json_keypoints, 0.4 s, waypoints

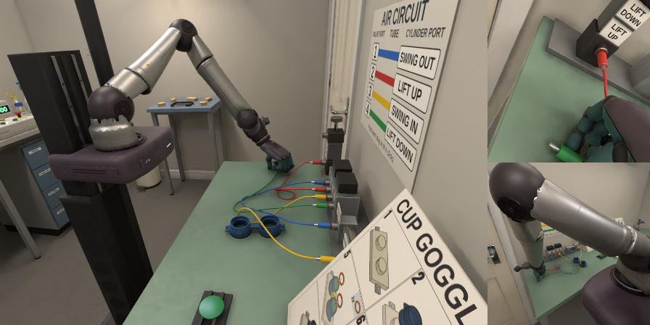R 498 254 -5, 1 3 -100, 97 -25 0, 8, tips 18 28 106, 18 57 107, 6 44 74, -10 40 66, -22 39 60. Base. Camera 585 -603 454, -23 87 -43, 97 22 -7
{"arm": {"points": [497.0, 251.3, 115.1, 484.7, 258.0, -4.9, 511.8, 251.0, -4.8], "thumb": [17.5, 27.7, 105.9], "index": [18.5, 57.5, 107.1], "middle": [6.4, 43.8, 74.3], "ring": [-9.8, 40.0, 66.2], "little": [-21.5, 39.2, 59.8]}, "base": [0.0, 0.0, 0.000]}

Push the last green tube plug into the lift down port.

{"arm": {"points": [496.0, 252.2, 112.0, 484.0, 258.5, -8.0, 509.6, 251.9, -8.0], "thumb": [17.6, 27.8, 106.5], "index": [19.4, 52.3, 107.9], "middle": [6.4, 43.8, 74.5], "ring": [-9.9, 40.1, 65.7], "little": [-21.3, 39.2, 59.9]}, "base": [-0.1, 0.0, 0.000]}
